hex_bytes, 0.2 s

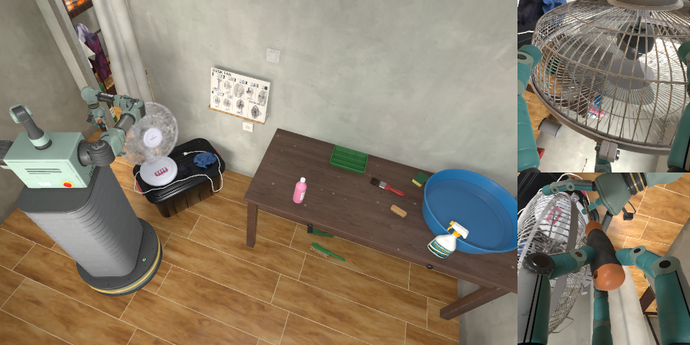R -916 1356 1412, -9 100 4, -80 -10 59, 26, tips 0 -19 145, 15 14 146, -22 8 146. L -863 1589 1427, 86 21 46, -24 -62 75, 142, tips 0 87 144, 67 -39 147, -78 -47 142. Base. Camera 1614, 3 79 62, 100 -4 0

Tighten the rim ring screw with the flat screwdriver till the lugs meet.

7DD7F88107E49B53C1EC28007FF7F380080080080080080080080080080080080004A800800800800800800800800800800800800
